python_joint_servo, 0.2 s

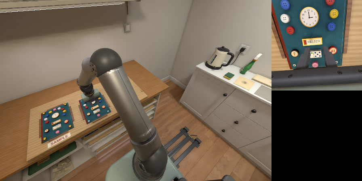R joints -4 35 10 100 -9 45 19, 558 109 77, 0 0 -100, 0 -100 0, 31. Torso joints 487. Base. Camera -1 105 700, 58 -39 -72, -56 -83 0
arm.servo_j([-0.074, 0.613, 0.182, 1.748, -0.154, 0.794, 0.329])
arm.gripper.move(0.031)
torso.move(0.487)
base.move(0.000, 0.000, 0.000)

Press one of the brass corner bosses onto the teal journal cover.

arm.servo_j([0.008, 0.536, 0.180, 1.890, -0.146, 0.731, 0.255])
